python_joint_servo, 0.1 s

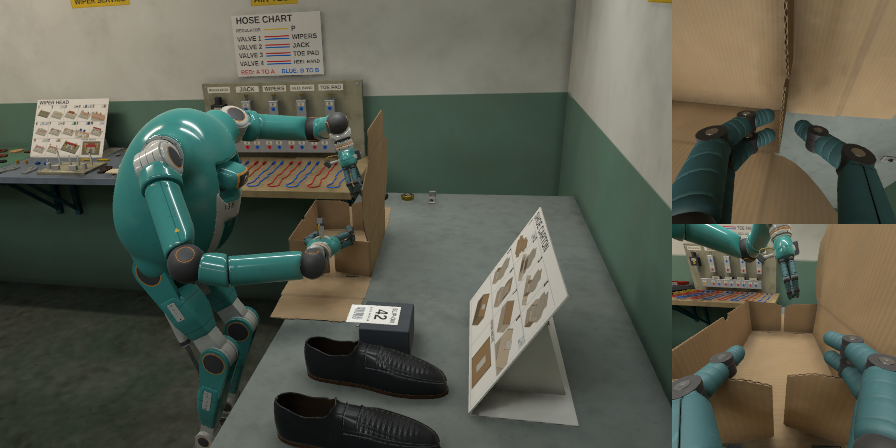R joints 45 51 -28 82 142 -69 -6, 492 -129 120, -3 100 -8, 100 4 9, 83, tips 0 -50 145, 12 49 147, -12 51 147. L joints 73 61 -41 115 70 -93 -26, 509 184 142, 28 -9 -96, -1 100 -10, 20, tips 0 20 145, 12 -18 147, -12 -17 146. Torso joints 437. Base. Camera 868 -1546 735, -23 90 -37, 97 23 -6
right.servo_j([0.782, 0.896, -0.480, 1.430, 2.478, -1.196, -0.113])
right.gripper.move(0.083)
right.move_thumb(0.000, -0.050, 0.145)
right.move_index(0.012, 0.049, 0.147)
right.move_middle(-0.012, 0.051, 0.147)
left.servo_j([1.270, 1.062, -0.713, 2.003, 1.227, -1.630, -0.456])
left.gripper.move(0.020)
left.move_thumb(0.000, 0.020, 0.145)
left.move_index(0.012, -0.018, 0.147)
left.move_middle(-0.012, -0.017, 0.146)
torso.move(0.437)
base.move(0.000, 0.000, 0.000)

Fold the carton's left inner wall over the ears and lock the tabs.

right.servo_j([0.773, 0.890, -0.479, 1.424, 2.476, -1.200, -0.125])
right.move_thumb(0.000, -0.052, 0.145)
right.move_middle(-0.012, 0.049, 0.147)
left.servo_j([1.061, 1.224, -0.506, 1.976, 1.486, -1.449, -0.589])
left.gripper.move(0.032)
left.move_thumb(0.000, 0.028, 0.145)
left.move_index(0.012, -0.026, 0.147)
left.move_middle(-0.012, -0.026, 0.146)
